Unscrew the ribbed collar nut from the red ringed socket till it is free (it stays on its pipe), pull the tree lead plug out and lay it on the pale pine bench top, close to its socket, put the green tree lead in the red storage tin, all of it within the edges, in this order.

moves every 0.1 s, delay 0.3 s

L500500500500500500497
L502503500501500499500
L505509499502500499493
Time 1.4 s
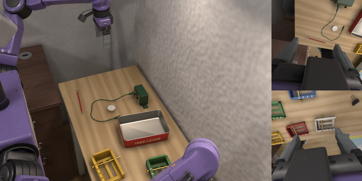C542 R539703361500600500539500408094e468674325 L466693546500600500539500408094e383651545

L512521498504501497500
L520535497507502496492
L526545496509502494500
L529550495510502493492e517512505
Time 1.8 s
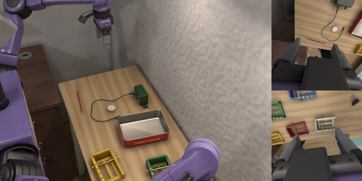C542 R539702361500600500539500408094e468674325 L468696546501600502539502408084e384651545

L530550495510502492500e519513505
L530550494511502492492e521513503
L530550494511502492500e524511500
L530551494511502492493e526510497
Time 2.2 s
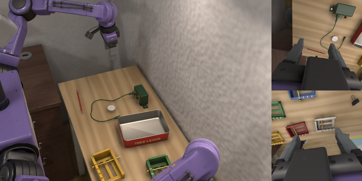C542 R539703361500600500539500408094e468674325 L477712544508599513538509408068e389655547

L530550495510502492500e528511496
L530550494510503493497e530512494
L526543495509503493500
L519533496507502495500
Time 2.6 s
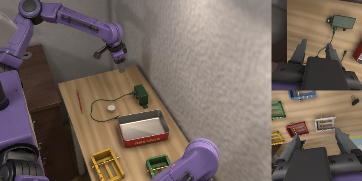C542 R539703361500600500539500408094e468674325 L488729543516595525537518409053e399658546

L511519498504501496500
hold
hold
hold
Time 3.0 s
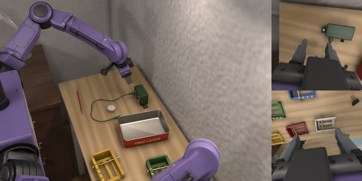C542 R540703361500600500539500408094e468674325 L495742541522592533536524410050e407661544

L500500500
L500500500500500500495
L501502498501499502500
L502504495501498505491
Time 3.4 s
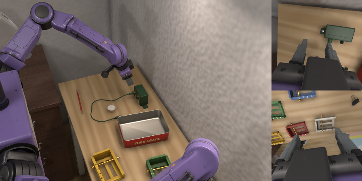C542 R539703361500600500539500408094e468674325 L495742541524591533536524410050e407662544

L503507490502497509500
L504510486503496513491
L505512483503495516500
L505514481503494518496
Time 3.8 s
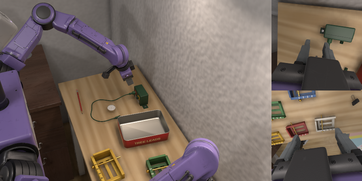C542 R539702361500600500539500408094e468674325 L496743540518592535536527411036e411661541

L505516482503494518500
L505519484504494518500
L505522490503495514500e531526475
L504525499502497509500e521526487
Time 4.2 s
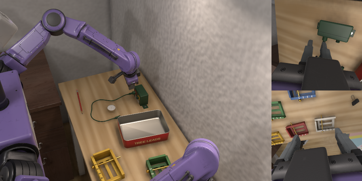C542 R539703361500600500539500408094e468674325 L498749533494592539535538415023e424664531

L502523506
L501518508
L500511506
L500506503
